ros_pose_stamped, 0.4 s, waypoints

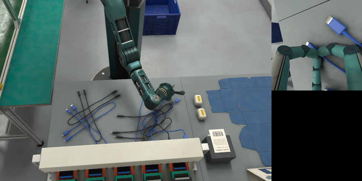R 244 420 5, -50 17 -85, 80 -27 -53, 3, tips 0 -5 135, 10 6 137, -11 6 137. Base. Camera 933 427 1086, -50 -15 -85, -35 94 4
pose: {position: {x: 0.2443, y: 0.4199, z: 0.0053}, orientation: {x: -0.779, y: -0.563, z: 0.161, w: 0.224}}
gripper: {position: 0.0030}
thumb: {thumb_x: 0.0000, thumb_y: -0.0054, thumb_z: 0.1346}
index: {index_x: 0.0099, index_y: 0.0057, index_z: 0.1369}
middle: {middle_x: -0.0109, middle_y: 0.0063, middle_z: 0.1366}
base: {forward: 0.0000, left: 0.0000, turn_left: 0.000}

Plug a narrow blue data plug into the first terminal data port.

pose: {position: {x: 0.2429, y: 0.4204, z: 0.0083}, orientation: {x: -0.779, y: -0.562, z: 0.163, w: 0.224}}
gripper: {position: 0.0000}
thumb: {thumb_x: 0.0000, thumb_y: -0.0054, thumb_z: 0.1340}
index: {index_x: 0.0039, index_y: 0.0022, index_z: 0.1328}
middle: {middle_x: -0.0059, middle_y: 0.0033, middle_z: 0.1331}
